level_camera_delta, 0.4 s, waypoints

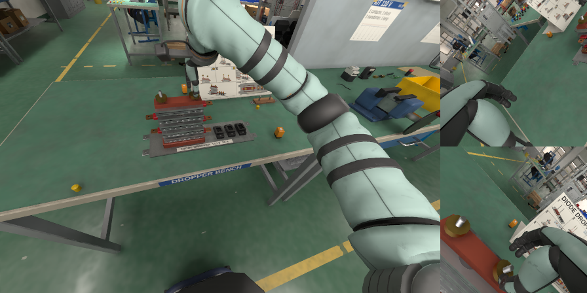R -53 214 382, 0 100 0, -29 0 96, 39, tips 11 23 103, 20 74 105, 5 75 105. L -448 77 109, 0 100 0, 9 0 -100, 72, tips 12 3 105, 21 -82 105, 5 -82 105. Base. Camera 397, 7 76 65, 100 -9 0

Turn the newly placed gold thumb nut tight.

R502508499500500500524t501478501i500501500m500500500 L501500500500500500499t500500500i500499500m500500500 B500500500
